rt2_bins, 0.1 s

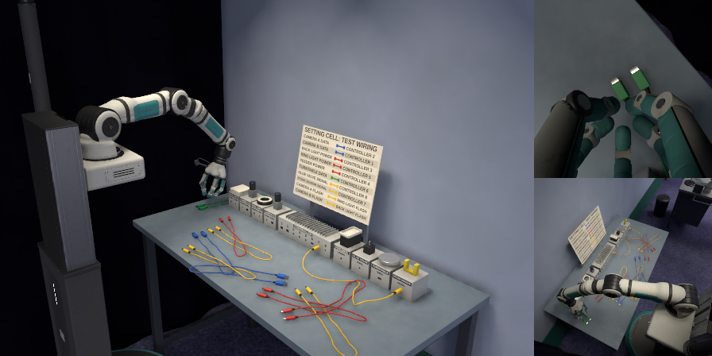R 609 218 892, -41 4 -91, 91 -9 -41, 21, tips 0 -19 147, 17 -6 146, 11 15 146, -11 15 147, -17 -5 146. Base. Camera -516 -1625 1748, 59 73 -34, 78 -62 0

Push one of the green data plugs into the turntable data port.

0 126 128 119 128 128 126 216 128 128 128 128 128 128 128 128 128 128 128 128 128 128 128 128 128 128
